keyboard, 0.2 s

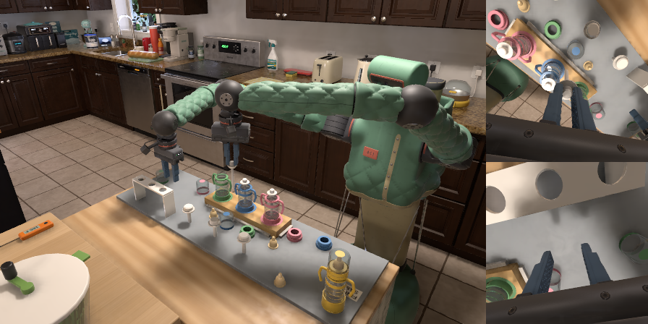R -275 620 1123, 0 100 0, -77 0 64, 42. L -41 483 970, 0 100 0, -99 0 17, 14. Base. Camera 721, -1 45 89, 100 1 0

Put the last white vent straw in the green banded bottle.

L> a18 r11 w42 x4
